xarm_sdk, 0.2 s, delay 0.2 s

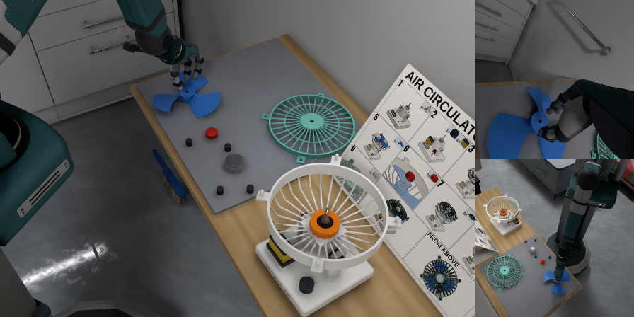R 607 -13 72, 2 0 -100, 100 -5 2, 32, tips 15 16 125, 21 56 126, 4 70 126. Base. Camera -249 -594 926, 59 30 -75, 45 -89 -1
arm.set_servo_cartesian([606.8, -12.9, 71.8, 178.8, -0.1, 86.9])
arm.set_gripper_position(282)
arm.move_thumb(15.0, 16.0, 124.6)
arm.move_index(21.2, 55.8, 126.5)
arm.move_middle(4.3, 70.0, 125.7)
base.move(0.0, 0.0, 0.0)

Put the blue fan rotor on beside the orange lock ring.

arm.set_servo_cartesian([607.0, -13.0, 71.7, 178.8, -0.1, 86.9])
arm.set_gripper_position(161)
arm.move_thumb(15.2, 25.0, 124.0)
arm.move_index(21.3, 50.1, 125.7)
arm.move_middle(4.3, 64.8, 125.5)
